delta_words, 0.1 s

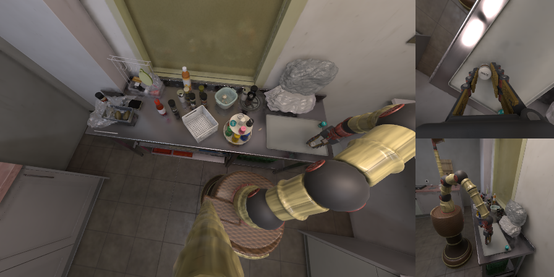R 703 881 300, -1 100 0, -56 0 83, 32. Base. Camera 928, 0 93 36, 100 0 0

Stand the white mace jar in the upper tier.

R left 1 up 2 away 1 close 6 B500500500
